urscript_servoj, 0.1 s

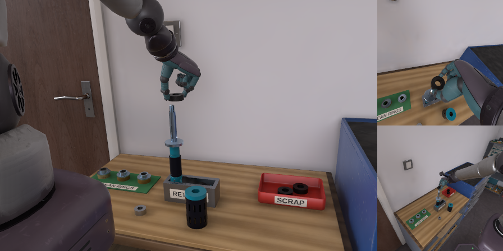R joints -39 33 -50 110 74 14 -18, 601 -4 315, 24 29 -93, 78 -63 0, 23, tips 15 21 124, 15 72 125, 7 45 62, -10 42 56, -22 42 51. Torso joints 787. Base. Camera -117 -279 466, 90 31 -30, 31 -95 -5
servoj([-0.6816, 0.5734, -0.8725, 1.9193, 1.2928, 0.2463, -0.3170])
rq_move(195)
set_thumb([0.015, 0.021, 0.124])
set_index([0.015, 0.072, 0.125])
set_middle([0.007, 0.045, 0.062])
set_ring([-0.010, 0.042, 0.056])
set_little([-0.022, 0.042, 0.051])
set_torso([0.787])
set_base([0.000, 0.000, 0.0000])

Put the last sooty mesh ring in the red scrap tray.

servoj([-0.3892, 0.6098, -0.7072, 1.8413, 1.4986, 0.3237, -0.6909])
rq_move(237)
set_thumb([0.016, 0.032, 0.122])
set_index([0.016, 0.062, 0.123])
set_middle([0.007, 0.044, 0.063])
set_ring([-0.011, 0.042, 0.057])
set_little([-0.021, 0.042, 0.051])
set_base([0.000, 0.000, -0.0001])
